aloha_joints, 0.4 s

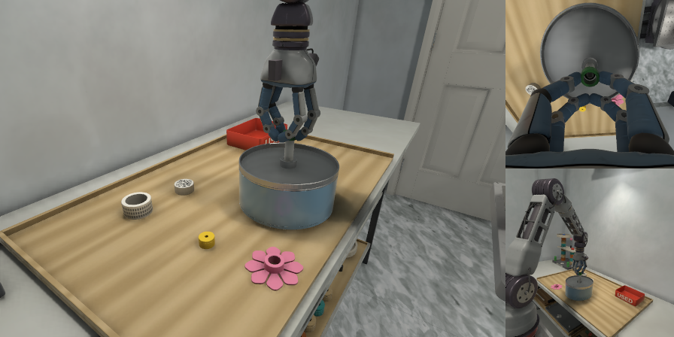R joints -19 20 112 0 48 -157, 760 158 173, 0 0 -100, -100 7 0, 22, tips 18 -18 147, 18 20 147, -18 5 143, -18 -6 143. Torso joints 361. Base. Camera 509 640 362, 50 -75 -44, -83 -56 1
[-0.331, 0.350, 1.955, -0.001, 0.840, -2.745, 0.17, 0.018, -0.018, 0.147, 0.018, 0.020, 0.147, -0.018, 0.005, 0.143, -0.018, -0.006, 0.143, 0.361, 0.000, 0.000, 0.000]

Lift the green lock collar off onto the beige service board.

[-0.370, 0.423, 1.804, 0.001, 0.918, -2.343, 0.05, 0.018, -0.003, 0.141, 0.018, -0.002, 0.139, -0.018, -0.003, 0.139, -0.018, 0.001, 0.139, 0.361, 0.000, 0.000, 0.000]
